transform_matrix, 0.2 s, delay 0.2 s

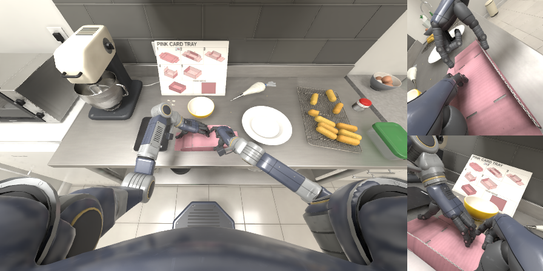R 444 -48 54, 21 43 -88, 93 19 31, 53, tips 16 -1 124, 15 90 126, 6 44 74, -10 40 66, -22 39 60. L 488 58 -4, 2 -2 -100, -8 100 -2, 96, tips 15 37 105, 21 -130 107, 4 -131 107, -13 -131 105, -31 -124 85. Base. Head 0 58. Camera 98 1 640, 53 0 -85, 0 -100 0
right matrix: -0.295 0.933 0.208 0.444 0.886 0.185 0.425 -0.048 0.358 0.310 -0.881 0.054; gripper: 0.053; thumb: 0.016 -0.001 0.124; index: 0.015 0.090 0.126; middle: 0.006 0.044 0.074; ring: -0.010 0.040 0.066; little: -0.022 0.039 0.060
left matrix: -0.996 -0.082 0.017 0.488 -0.082 0.996 -0.016 0.058 -0.016 -0.018 -1.000 -0.004; gripper: 0.096; thumb: 0.015 0.037 0.105; index: 0.021 -0.130 0.107; middle: 0.004 -0.131 0.107; ring: -0.013 -0.131 0.105; little: -0.031 -0.124 0.085
base: 0.000 0.000 0.000
head: 0.000 1.013

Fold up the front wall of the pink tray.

right matrix: -0.294 0.932 0.210 0.470 0.887 0.185 0.423 -0.048 0.355 0.311 -0.882 0.043; gripper: 0.037; thumb: 0.015 0.008 0.124
left matrix: -0.997 -0.080 -0.005 0.485 -0.081 0.996 0.036 0.059 0.003 0.036 -0.999 -0.016; thumb: 0.015 0.036 0.105; index: 0.021 -0.129 0.107; middle: 0.003 -0.124 0.113; ring: -0.013 -0.130 0.104; little: -0.031 -0.125 0.083
